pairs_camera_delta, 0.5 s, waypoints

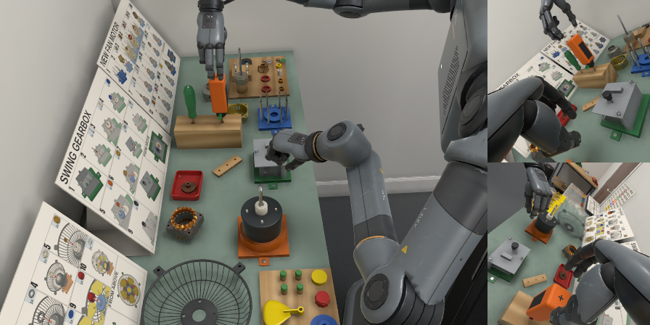R -65 -250 1222, 5 72 70, -11 70 -71, 62, tips 17 7 124, 27 86 125, 6 86 125, -13 40 66. L 92 -3 1112, -19 55 81, 78 58 -21, 9, tips 17 -29 123, 25 -64 125, 6 -44 75, -13 -40 67. Base. Camera 933, -6 -71 -70

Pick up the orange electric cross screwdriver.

R: position x=-6 y=-4 z=+4 rotation rx=-0.1 ry=-2.1 rz=-2.0 grip=+1 thumb thumb_x=+0 thumb_y=+0 thumb_z=+0 index index_x=+0 index_y=+0 index_z=+0 middle middle_x=+0 middle_y=+1 middle_z=+0 ring ring_x=+0 ring_y=+0 ring_z=+0 | L: position x=+0 y=+0 z=+0 rotation rx=+0.0 ry=+0.1 rz=+0.0 grip=+1 thumb thumb_x=+0 thumb_y=+0 thumb_z=+0 index index_x=+0 index_y=+1 index_z=+0 middle middle_x=+0 middle_y=+0 middle_z=+0 ring ring_x=+0 ring_y=+0 ring_z=+0 | base forward=+0 left=+0 turn_left=+0.0
